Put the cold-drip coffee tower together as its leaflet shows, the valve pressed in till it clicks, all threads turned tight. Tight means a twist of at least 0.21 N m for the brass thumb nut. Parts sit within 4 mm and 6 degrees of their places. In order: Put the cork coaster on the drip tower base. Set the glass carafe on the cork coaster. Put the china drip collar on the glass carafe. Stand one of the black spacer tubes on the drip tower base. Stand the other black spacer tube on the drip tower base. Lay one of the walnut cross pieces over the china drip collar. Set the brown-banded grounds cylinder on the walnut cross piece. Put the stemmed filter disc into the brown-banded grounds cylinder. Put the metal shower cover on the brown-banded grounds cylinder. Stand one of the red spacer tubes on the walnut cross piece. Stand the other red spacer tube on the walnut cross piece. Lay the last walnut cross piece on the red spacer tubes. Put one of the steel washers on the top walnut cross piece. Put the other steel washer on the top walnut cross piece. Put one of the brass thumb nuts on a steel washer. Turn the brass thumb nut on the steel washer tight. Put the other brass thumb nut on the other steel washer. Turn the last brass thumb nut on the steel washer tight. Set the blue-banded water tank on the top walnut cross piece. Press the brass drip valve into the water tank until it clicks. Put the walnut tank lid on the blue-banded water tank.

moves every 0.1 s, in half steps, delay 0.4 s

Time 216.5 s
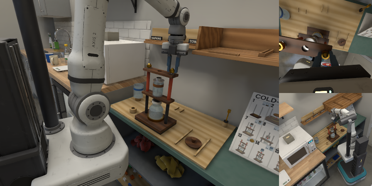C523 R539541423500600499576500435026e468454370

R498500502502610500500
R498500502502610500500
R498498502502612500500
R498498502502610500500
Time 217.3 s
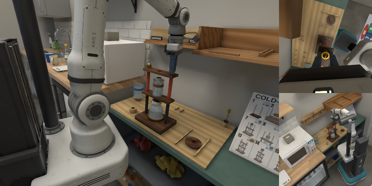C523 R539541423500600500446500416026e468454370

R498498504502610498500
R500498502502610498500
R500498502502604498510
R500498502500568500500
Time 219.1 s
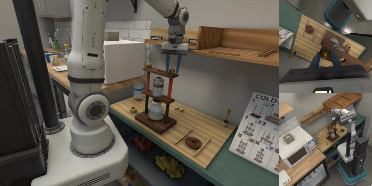C523 R539541424501600500400501508036e467454370

R500500500500390502500
R500500500500390500500
R500500500500390500500
R500500500500390500500
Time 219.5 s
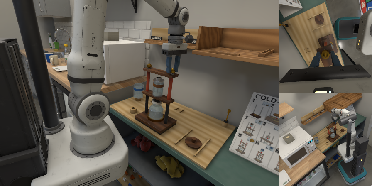C523 R539541424501600500422500437036e467454370

R500500500500392502500
R500500500498390500500
R500500500498390500500
R500500500498390500500
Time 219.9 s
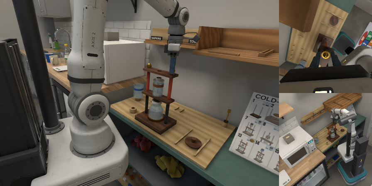C523 R539541424500600500487500401036e468454370

R500498498500390502500
R500500500500390502500
R500500500500390500500
R500500500498390500500
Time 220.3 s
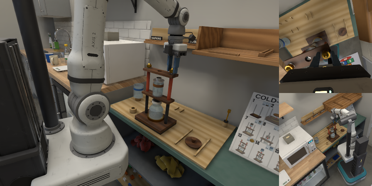C523 R539541424500600500559499419036e468454370

R500498500498390500500
R500500500500390500500
R500500500500390500500
R500500498500390500500
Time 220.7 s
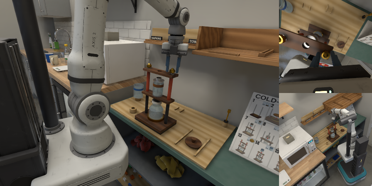C523 R539541423500600499598500482036e468454370

R500498500498390500500
R500500500498392500500
R500500500498398502500
R500500500500432502500
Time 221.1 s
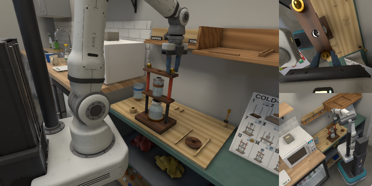C523 R539541423501600499583500555036e468454370

hold
hold
R500500500500500500486
R500500500
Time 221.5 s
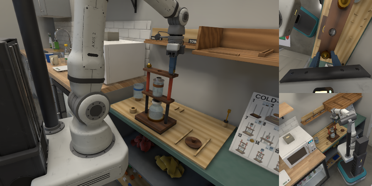C523 R539541423501600499535501594036e468454370

hold
hold
hold
hold
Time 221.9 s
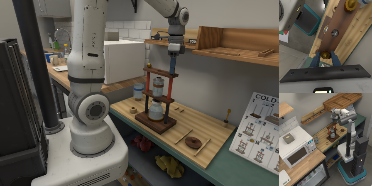C523 R539541424500600499530501595035e468454370

R500500500500508498500
R500500500500542498500
R500500500500582500500
R500500500502604500500
R500500500502610500500
R500500500500610500500
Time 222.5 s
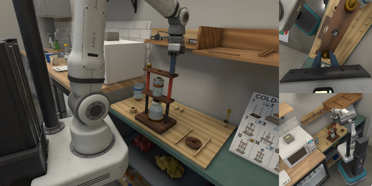C523 R539541423501600499534501594027e468454370

R500500500500610500500
R500500500500610500500
R498500500500610500500
R498500500500610498500
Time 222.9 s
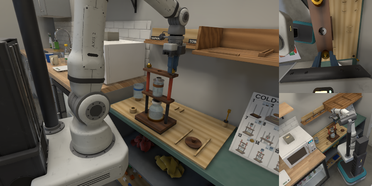C523 R539541423500600499587500550026e468454370

R498500500500610498500
R498500500502610498500
R498500500502610500500
R498500500502610500500
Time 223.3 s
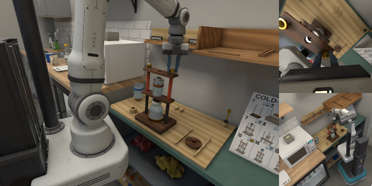C523 R539541423500600499599500485026e468454370

R498500502500610500500
R498500502500610500500
R498500502502610500500
R498500502502610500500
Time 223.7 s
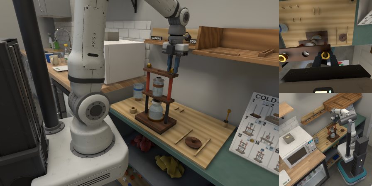C523 R539541423500600500554500416026e468454370

R498500502502610498500
R498500502502610498500
R498500502502610498500
R498500502502610500500
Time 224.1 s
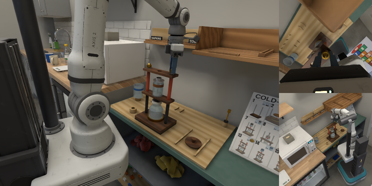C523 R539541423500600500490500400026e468454370

R498500504502610500500
R498500504502610498500
R500500504502610498500
R500500502502610498500
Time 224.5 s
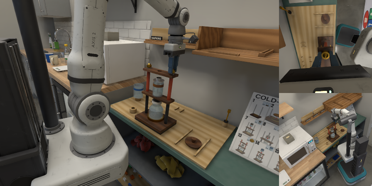C523 R539541423501600500418500442026e468454370

R500500502502604498510
R500500502500568498500
R500500502500528498500
hold
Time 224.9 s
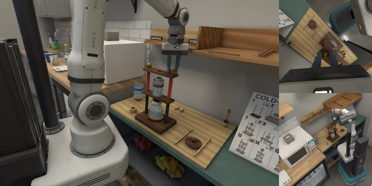C523 R539541423501600500400501505026e468454370

hold
R500498500
hold
hold
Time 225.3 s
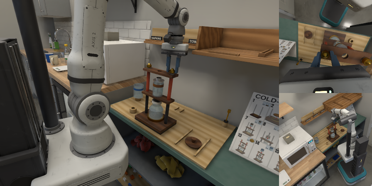C523 R539541423501600499414501552035e468454370

hold
R500500500500458502500
R500500500500416502500
R500500500500392500500
R500500500500390500500
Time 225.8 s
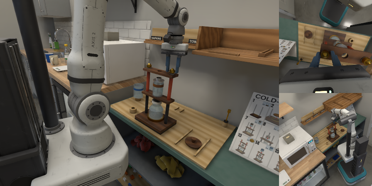C523 R539541423502600499414502552036e467454370

R498500500500390500500
R500500500498390502500
R500500500498390502500
R500498500500390502500
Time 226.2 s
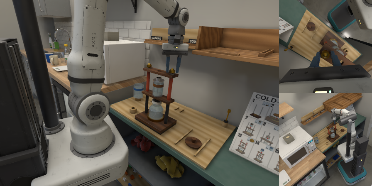C523 R539541424501600500400501499036e467454370

R500500500500390500500
R500500500500390500500
R498500500500390500500
R500500500500390502500
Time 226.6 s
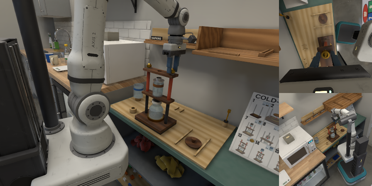C523 R539541424500600500436500423036e468454370

R500498498498390500500
R500500500498392500500
R500500500500392500500
R500500500500390502500
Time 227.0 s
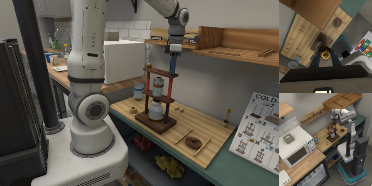C523 R539541424500600500497500400036e468454370

R500500500498390500500
R500500500498390500500
R500500500500390500500
R500498498500390502500
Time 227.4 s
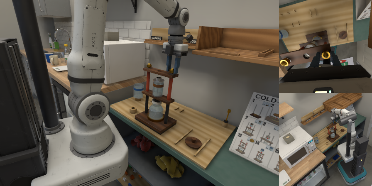C523 R539541423500600500566500425036e468454370

R500500500498390500500
R500500500498390500500
R500500500500390500500
R500498500500390502500
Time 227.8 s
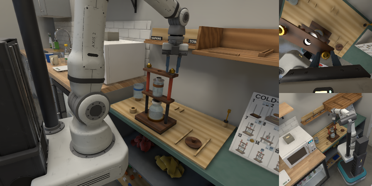C523 R539541423500600499600500501036e468454370

R500500500500390500500
R500500500498398500500
R500500500500432500500
hold
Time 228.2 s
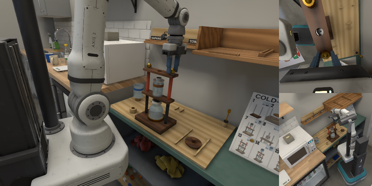C523 R539541423500600499572500570036e468454370

hold
R500500498500500500486
hold
hold
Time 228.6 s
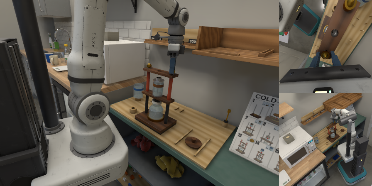C523 R539541424501600499530501595036e468454370

hold
R500498500500508500500
R500500500500542500500
R500500500500582500500
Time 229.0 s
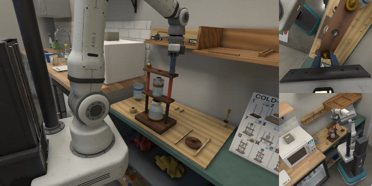C523 R539541423501600499530501595027e468454370

R500500500500606498500
R500500500500610498500
R500500500500610500500
R498500500502610500500
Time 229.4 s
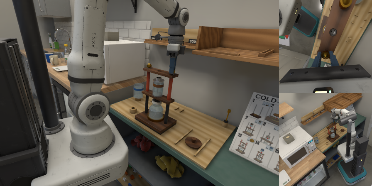C523 R539541423500600499546501589027e468454370

R498500500502610500500
R498500500500610500500
R498500500500610500500
R498500500500610500500
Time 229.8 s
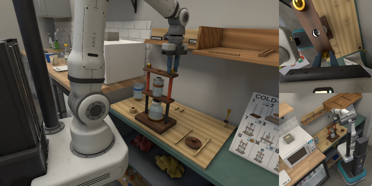C523 R539541423500600499597500523026e468454370

R498500500502610500500
R498500502502610500500
R498500502500610500500
R498500502500610500500
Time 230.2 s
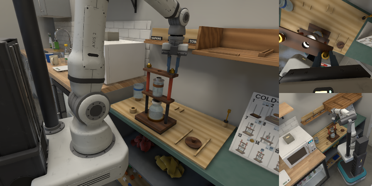C523 R539541423500600499591500458026e468454370

R498500502500610500500
R498500502502610498500
R498500502502610498500
R498500502502610498500
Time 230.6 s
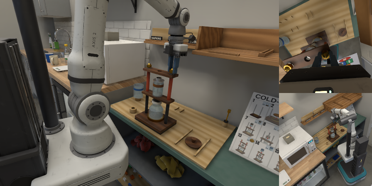C523 R539541423500600500537500407026e468454370

R498500502502610500500
R498500502502610500500
R498500502502610500500
R498500502502610498500
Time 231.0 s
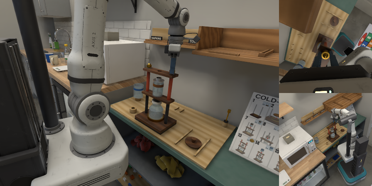C523 R539541423501600500462500407026e468454370

R498500502502610498500
R500500502502610498500
R500500502502610498500
R500500502502604498510
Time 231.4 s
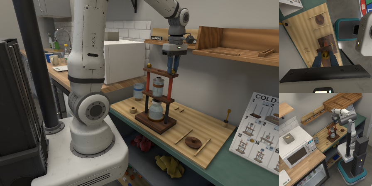C523 R539541423501600500409500459026e468454370

R500498502500568500500
R500498502500528500500
hold
hold
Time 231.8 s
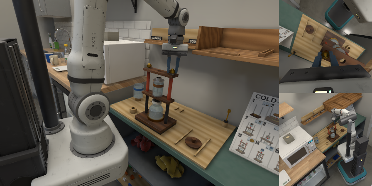C523 R539541423501600500409501541026e468454370

hold
hold
R500500500500458500500
R500500500500416500500
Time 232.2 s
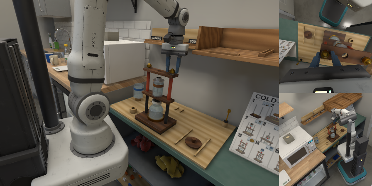C523 R539541423501600500414501552036e468454370

R500500500500392500500
R500500500500390500500
R500500500500390500500
R498500500498390502500
R498500500498390502500
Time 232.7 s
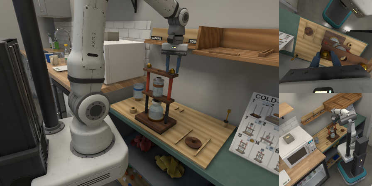C523 R539541423501600500404501527036e468454370

R500500500500390500500
R500500500500390500500
R500498500500390500500
R500500500498390502500
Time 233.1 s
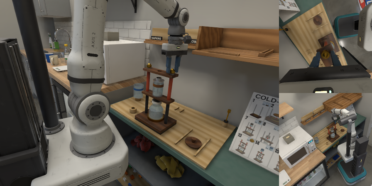C523 R539541423501600500412501453036e467454370

R500500500498390502500
R500500500498390500500
R500500500500390500500
R500500500500390502500
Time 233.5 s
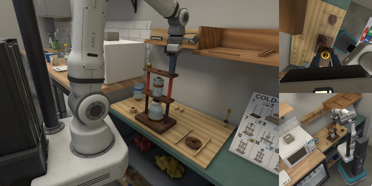C523 R539541424501600500469501405036e467454370

R500500500500390502500
R500500500500390500500
R500498498500390500500
R500498498498390500500
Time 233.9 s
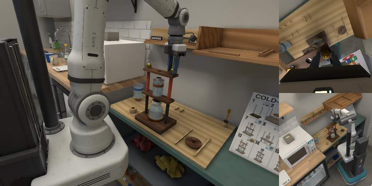C523 R539541423500600500551500414036e468454370

R500500500498390500500
R500500502500390500500
R500500500500392500500
R500500500500392500500
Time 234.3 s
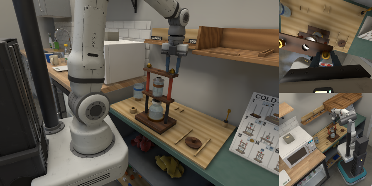C523 R539541423500600500593500464036e468454370

R500500500498390500500
R500498500498390500500
R500500500498396500500
R500500500500432500500
